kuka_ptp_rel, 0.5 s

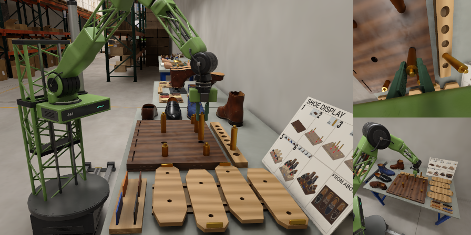R joints -4 43 96 0 41 -123, 901 61 131, 0 0 -100, 80 60 0, 24. Torso joints 595. Base. Camera 1383 -893 467, -51 81 -29, 84 54 1

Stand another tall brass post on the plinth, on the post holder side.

PTP_REL {A1 -0.05, A2 1.46, A3 0.75, A4 0.01, A5 -2.23, A6 0.03}
GRIP(16.0)
